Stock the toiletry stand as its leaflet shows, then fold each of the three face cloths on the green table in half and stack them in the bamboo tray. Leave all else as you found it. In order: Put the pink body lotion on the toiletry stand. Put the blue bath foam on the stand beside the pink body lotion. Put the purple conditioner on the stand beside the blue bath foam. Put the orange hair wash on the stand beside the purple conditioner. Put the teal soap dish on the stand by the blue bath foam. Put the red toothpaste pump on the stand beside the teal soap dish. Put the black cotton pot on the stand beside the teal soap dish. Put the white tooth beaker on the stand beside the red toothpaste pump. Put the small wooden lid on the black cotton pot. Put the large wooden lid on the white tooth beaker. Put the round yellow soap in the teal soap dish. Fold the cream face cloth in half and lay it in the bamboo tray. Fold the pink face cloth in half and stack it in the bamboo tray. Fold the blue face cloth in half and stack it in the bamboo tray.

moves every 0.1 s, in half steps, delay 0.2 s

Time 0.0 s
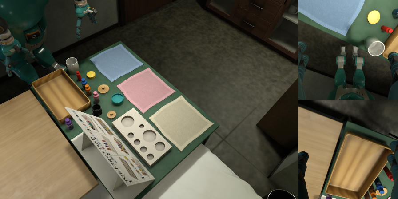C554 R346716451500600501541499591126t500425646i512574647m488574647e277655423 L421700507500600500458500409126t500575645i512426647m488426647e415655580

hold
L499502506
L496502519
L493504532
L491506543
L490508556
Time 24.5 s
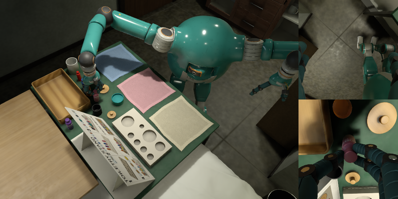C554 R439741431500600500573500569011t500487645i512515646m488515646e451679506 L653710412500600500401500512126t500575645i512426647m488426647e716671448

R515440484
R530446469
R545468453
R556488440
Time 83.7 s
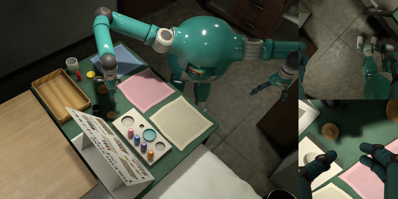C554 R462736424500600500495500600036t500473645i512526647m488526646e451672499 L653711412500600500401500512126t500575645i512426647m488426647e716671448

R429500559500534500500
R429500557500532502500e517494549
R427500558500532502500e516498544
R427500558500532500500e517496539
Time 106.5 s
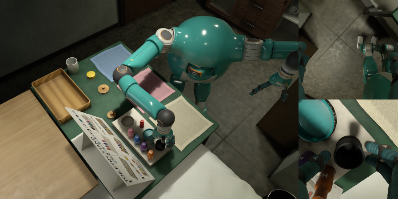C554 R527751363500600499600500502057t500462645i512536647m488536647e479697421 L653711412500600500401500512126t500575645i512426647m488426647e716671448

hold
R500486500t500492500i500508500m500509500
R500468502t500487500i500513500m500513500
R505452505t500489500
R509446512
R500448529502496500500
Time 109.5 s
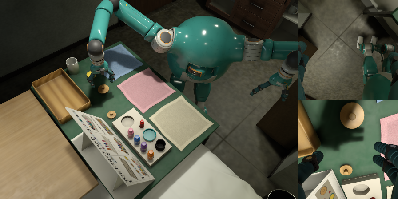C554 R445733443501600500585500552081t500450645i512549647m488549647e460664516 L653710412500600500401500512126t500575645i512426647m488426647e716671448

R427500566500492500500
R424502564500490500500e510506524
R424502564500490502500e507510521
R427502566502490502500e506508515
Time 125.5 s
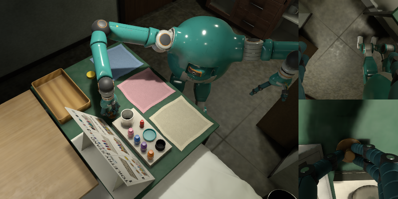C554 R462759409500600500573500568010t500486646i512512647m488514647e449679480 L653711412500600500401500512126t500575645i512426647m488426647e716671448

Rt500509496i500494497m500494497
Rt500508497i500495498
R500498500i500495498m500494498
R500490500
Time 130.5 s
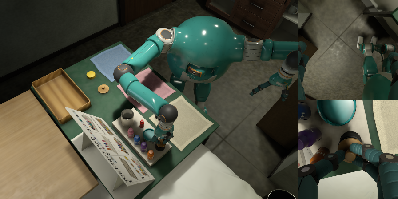C554 R527743363495600498588505547007t500487645i512510646m488513646e481694420 L653711412500600500401500512126t500575645i512426647m488426647e716671448

R500506500
R500508500
R500510500
R500510502
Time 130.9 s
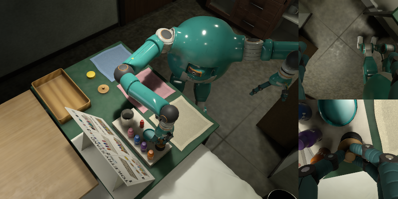C554 R527744363495600498588506547007t500487645i512510646m488513646e481694420 L653711412500600500401500512126t500575645i512426647m488426647e716671448

R500508502
R500504500
hold
hold
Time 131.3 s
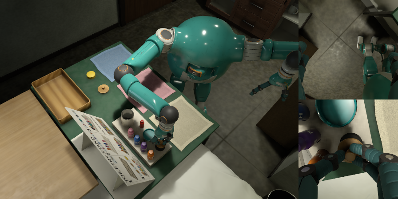C554 R527745363494600498588506547007t500487645i512510646m488512646e480695420 L653711412500600500401500512126t500575645i512426647m488426647e716671448

Rt500504499i500498500m500497499
Rt500499500i500499500m500499500
Rt500498500i500501500m500502500
Rt500497500i500503500m500503500
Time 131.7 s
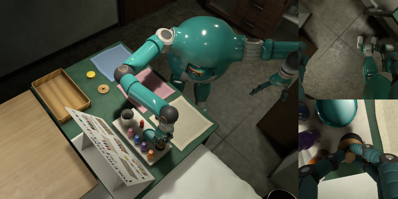C554 R527745363494600498588506547007t500487645i512511646m488513646e480695420 L653711412500600500401500512126t500575645i512426647m488426647e716671448

Rt500497500i500505500m500504500
Rt500492500i500510500m500509500
Rt500492500i500511500m500510500
Rt500493500
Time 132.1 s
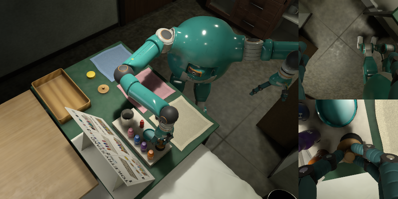C554 R527745363494600498588506547014t500483645i512514646m488516646e480695420 L653711412500600500401500512126t500575645i512426647m488426647e716671448

Rm500506500
Rm500504500
Ri500502500
Rm500502501
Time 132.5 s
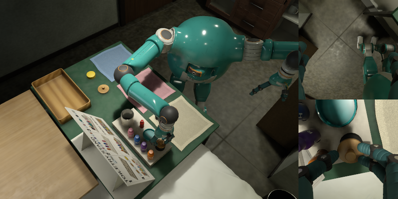C554 R527745363495600498588506547031t500476645i512523646m488524646e480695420 L653711412500600500401500512126t500575645i512426647m488426647e716671448

Rm500501501
Rm500500501
Ri500499500
R500496500
R500484500
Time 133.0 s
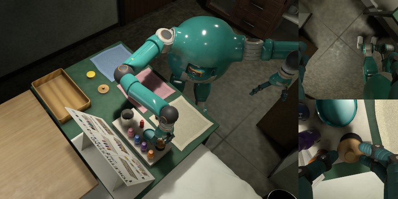C554 R527745363495600498588506547032t500475645i512525646m488525647e480695420 L653711412500600500401500512126t500575645i512426647m488426647e716671448

R500470500m500499500
R498458500
R490458510
R479462525500498500500
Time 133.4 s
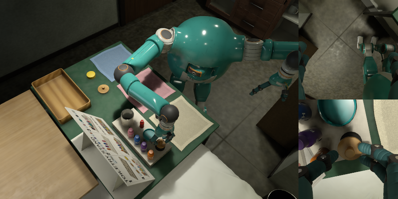C554 R527741363495600498588506547032t500475645i512524646m488525647e481692420 L653711412500600500401500512126t500575645i512426647m488426647e716671448

R465472543502496498500
R451486556502496498500
R443494564502496498500
R440496569501494496500
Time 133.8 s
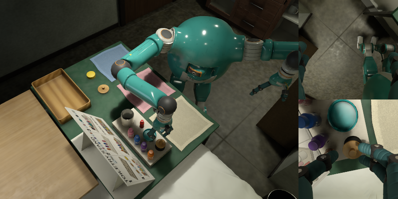C554 R521734370495600498587505549032t500475645i512524646m488525647e473689427 L653711412500600500401500512126t500575645i512426647m488426647e716671448

R438496571503494495500
R439496573503494497500
R438496571503494497500
R438496571503494497500
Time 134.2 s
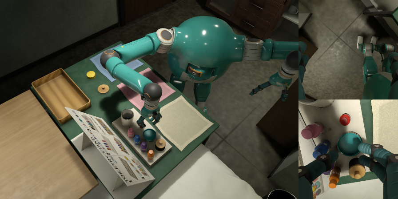C554 R508733385498600498585502552032t500475645i512524646m488525647e459687443 L653711412500600500401500512126t500575645i512426647m488426647e716671448

R436498570502492498500
R436502570502488498500
R436504570502484500500
R436504568502484500500
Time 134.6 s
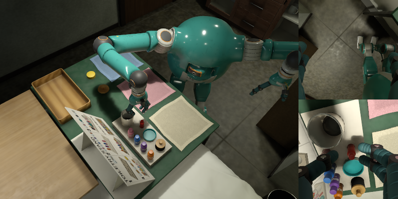C554 R495733400500600499582500557032t500475645i512524646m488525647e451682464 L653711412500600500401500512126t500575645i512426647m488426647e716671448

R434506568500484500500
R434508568500486500500
R436510568500490500500
R435512566e518464590
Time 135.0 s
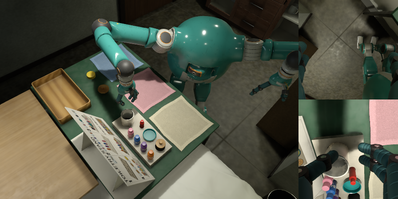C554 R481734415500600499575500566032t500475645i512524646m488525647e450673486 L653711412500600500401500512126t500575645i512426647m488426647e716671448

R436516568
R435516566
R434518568
R433516567
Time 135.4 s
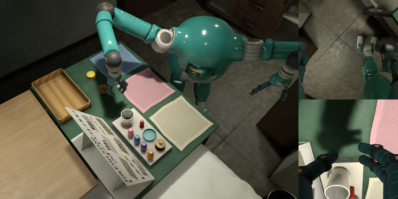C554 R467737429501600499573500569032t500475645i512524646m488525647e455666505 L653711412500600500401500512126t500575645i512426647m488426647e716671448

R435516566e527488555
R435516566e526492550
R443526558500500502500e521494536
R457540545e510498518
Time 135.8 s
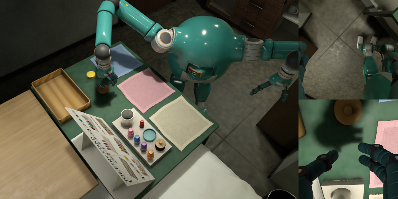C554 R453741444501600500573500569032t500475645i512524646m488525647e461662517 L653711412500600500401500512126t500575645i512426647m488426647e716671448

R475552526
R490556510
R498552500
R500542500
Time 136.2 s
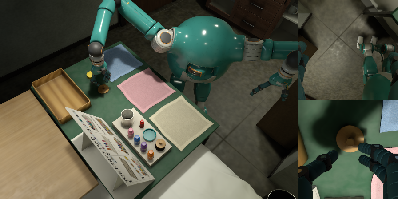C554 R445750452500600500573500568032t500475645i512524646m488525647e462662519 L653710412500600500401500512126t500575645i512426647m488426647e716671448

R500532500
R500524500
R500516500
hold
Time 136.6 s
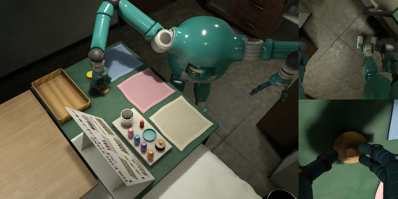C554 R445758452500600500573500569032t500475645i512524646m488525647e460663516 L653711412500600500401500512126t500575645i512426647m488426647e716671448

hold
hold
Rt500504500i500496500m500494499
R500498502
Rt500504500i500496500m500495500
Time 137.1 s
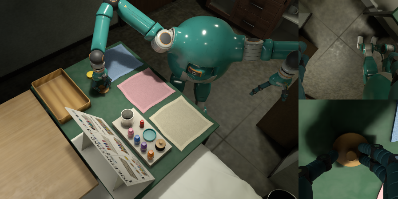C554 R445759452500600500573500569030t500476645i512523646m488524647e460663515 L653711412500600500401500512126t500575645i512426647m488426647e716671448

Rt500504500i500496500m500496500
Rt500504500i500496500m500496500
Rt500504500i500496500m500495500
Rt500504500i500496500m500496500
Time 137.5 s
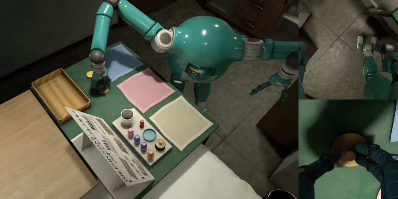C554 R445759452500600500573500569019t500481645i512518646m488518646e460663515 L653711412500600500401500512126t500575645i512426647m488426647e716671448

Rt500504500i500496500m500496500
Rt500504500i500496500m500495500
Rt500504500i500496500m500495500
Rt500499500i500496500m500501500
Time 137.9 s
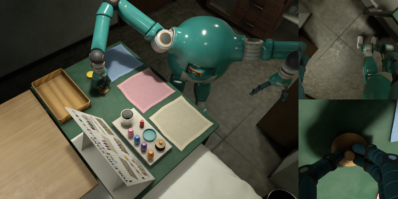C554 R445759452500600500573500568011t500485645i512514646m488514647e460663515 L653711412500600500401500512126t500575645i512426647m488426647e716671448

Rt500502499i500499500m500498499
Rt500505498i500498499m500495498
Rt500507497i500497498m500494498
Rt500506498
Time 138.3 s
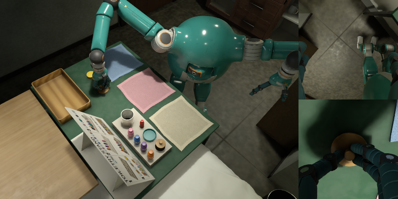C554 R445759452500600500573500569010t500486645i512512647m488513647e460663515 L653711412500600500401500512126t500575645i512426647m488426647e716671448

Rt500506498
hold
R500492500
R502482500i500496499
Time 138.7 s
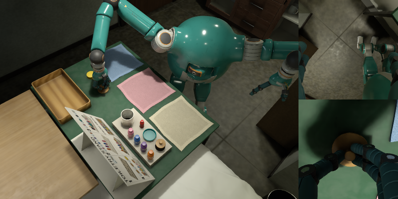C554 R445759452500600500573500568008t500487645i512512646m488512647e460663515 L653711412500600500401500512126t500575645i512426647m488426647e716671448

R502470500e505502513
R500464500
R502456498
R506452492
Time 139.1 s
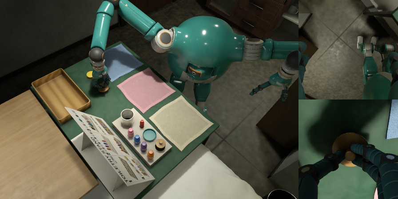C554 R445754452500600500573500569008t500487645i512512646m488512647e462662518 L653710412500600500401500512126t500575645i512426647m488426647e716671448

R519454475
R529460458
R537464448
R540466444e477514464
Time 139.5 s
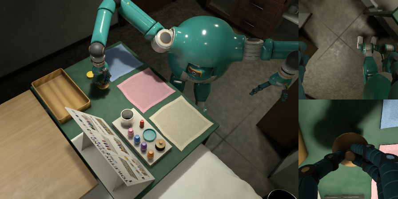C554 R449744447500600500573500569008t500487645i512512646m488512647e462661517 L653711412500600500401500512126t500575645i512426647m488426647e716671448

R542466441e475520461
R542466441
R542466443
R542468443
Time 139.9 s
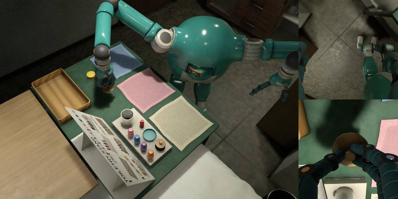C554 R458736435500600500573500569008t500487645i512512646m488512647e457665509 L653711412500600500401500512126t500575645i512426647m488426647e716671448

R542470441
R543472439
R543482437
R545492436
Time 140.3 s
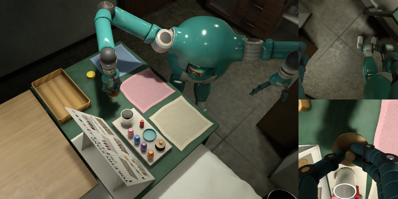C554 R467730422500600500573500569008t500487645i512512646m488512647e452669496 L653711412500600500401500512126t500575645i512426647m488426647e716671448

R545498436
R543498437
R540498440
R539500446
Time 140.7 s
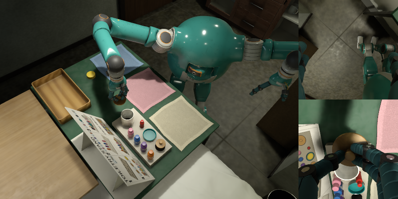C554 R476728409500600500573500569008t500487645i512512646m488512647e449676479 L653711412500600500401500512126t500575645i512426647m488426647e716671448

R533502454
R528504461
R519514473
R511522485e504506483
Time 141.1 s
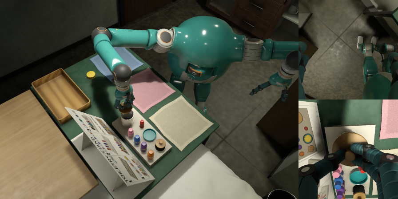C554 R483729398500600500573500569008t500487645i512512646m488512647e451682465 L653711412500600500401500512126t500575645i512426647m488426647e716671448

R503522493e501502496
R502516498
hold
R500502500
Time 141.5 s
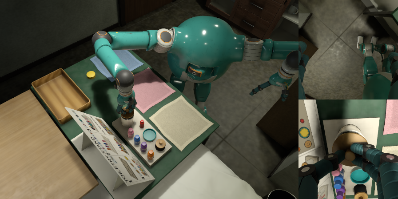C554 R485733396500600500573500569008t500487645i512512646m488512647e451683463 L653711412500600500401500512126t500575645i512426647m488426647e716671448

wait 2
R500500500498500500500
R500500502497500503500
R500500502495500503500
R500502502495502503500
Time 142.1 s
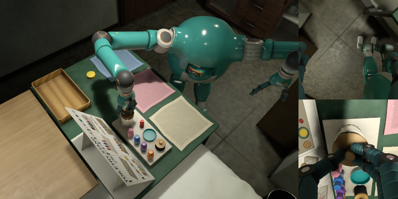C554 R485733396499600499573501569008t500487645i512512646m488512647e451683463 L653711412500600500401500512126t500575645i512426647m488426647e716671448

R500502500495502503500
R500502500495500503500
R500502500
R500504500500500502500
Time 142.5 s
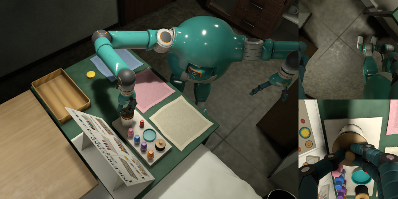C554 R485734396497600495573506568008t500487645i512512646m488512647e451683465 L653711412500600500401500512126t500575645i512426647m488426647e716671448

R500506500
R500508500
R500510502
R500510500
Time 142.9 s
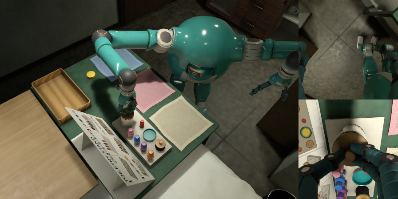C554 R485735396496600494573507568008t500487645i512512646m488512647e450683465 L653711412500600500401500512126t500575645i512426647m488426647e716671448

R500506500
R500504500
hold
hold
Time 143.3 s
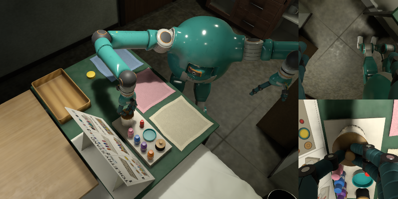C554 R485736396496600494573507568008t500487645i512512646m488512647e450683465 L653711412500600500401500512126t500575645i512426647m488426647e716671448

hold
Rt500502499i500498499m500497499
Rt500499500i500499500m500499500
Rt500498500i500502500m500502500
Rt500498500i500503500m500503500
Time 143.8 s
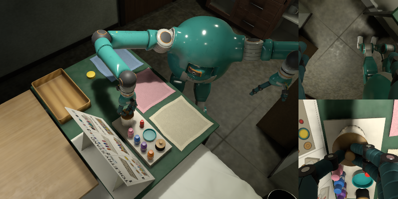C554 R485736396496600494573507568009t500486645i512512646m488512647e450683465 L653711412500600500401500512126t500575645i512426647m488426647e716671448

Rt500497500i500505500m500505500
Rt500492500i500509500m500509500
Rt500491500i500509500m500509500
hold
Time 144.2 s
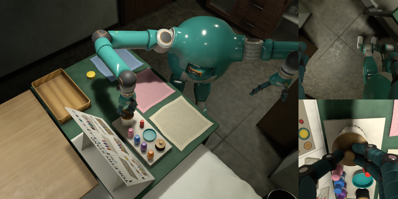C554 R485736396496600494573507568018t500482645i512517646m488517647e450683465 L653711412500600500401500512126t500575645i512426647m488426647e716671448

hold
hold
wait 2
R500490500t500491500i500509500m500509500
R500476500t500483500i500517500m500517500
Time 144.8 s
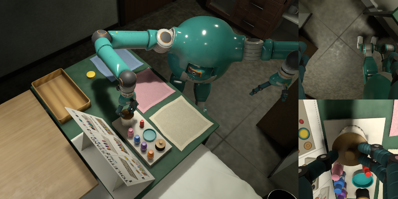C554 R485736396496600494573507568031t500475645i512523646m488524647e450683465 L653711412500600500401500512126t500575645i512426647m488426647e716671448

R497464505t500484500i500516500
R492462512
R480474527502500498500
R467488544503500497500m500502500
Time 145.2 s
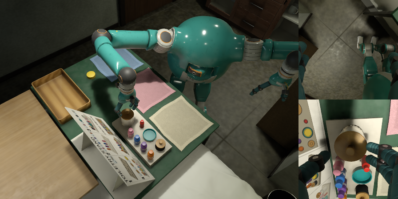C554 R484730397496600494573507568063t500459645i512539646m488539647e450682466 L653711412500600500401500512126t500575645i512426647m488426647e716671448

R458498559503500497500
R452502566505500497500
R449504571505500497500
R445506574505498497500
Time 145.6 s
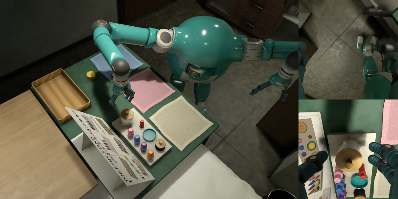C554 R476729409498600497573504568065t500458645i512540646m488541647e450675481 L653711412500600500401500512126t500575645i512426647m488426647e716671448

R444510576e518464588
R443514574502500498500
R445516574
R443518574
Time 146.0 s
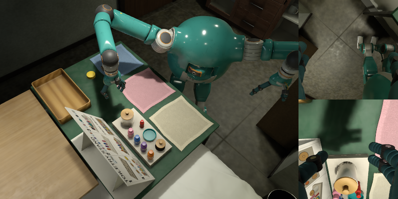C554 R464731425500600499573500569065t500458645i512541646m488541647e453667500 L653711412500600500401500512126t500575645i512426647m488426647e716671448

R445520572
R445520572
R443520573e527492553
R443520573
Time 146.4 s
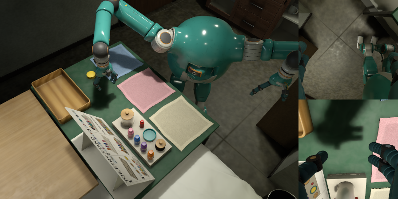C554 R452735441501600499573500569065t500458645i512541646m488541647e460662514 L653711412500600500401500512126t500575645i512426647m488426647e716671448

R443520573
R443520573e522504542
R452516560502500502500e508524537
R474510531e501522520
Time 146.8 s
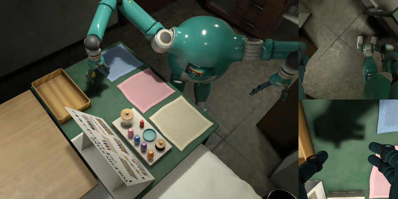C554 R440739456501600499573500569065t500458645i512541646m488541647e466662525 L653711412500600500401500512126t500575645i512426647m488426647e716671448

hold
hold
hold
hold
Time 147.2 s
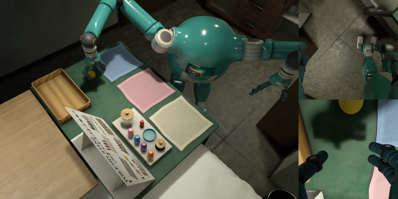C554 R436741460500600500573500569065t500458645i512541646m488541647e466664527 L653711412500600500401500512126t500575645i512426647m488426647e716671448

R500500500 B500500499
B501501489
B503502472
B506502455
B507502447
